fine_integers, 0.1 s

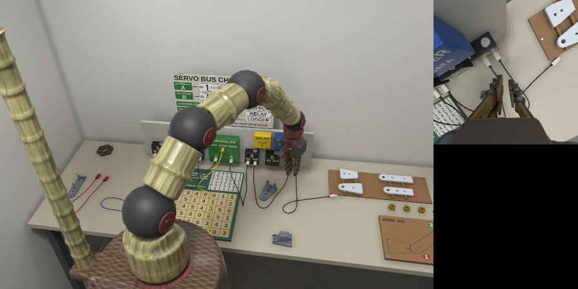R 724 -280 95, 10 -4 -99, -40 -92 -1, 13. Base. Camera -543 -373 1264, 74 24 -63, 27 -96 -5
72422,-27963,9526,30535,-6407,1697,1300,0,0,0

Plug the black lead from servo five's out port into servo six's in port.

71768,-30569,9510,29834,-9036,1205,1300,-5,2,-1
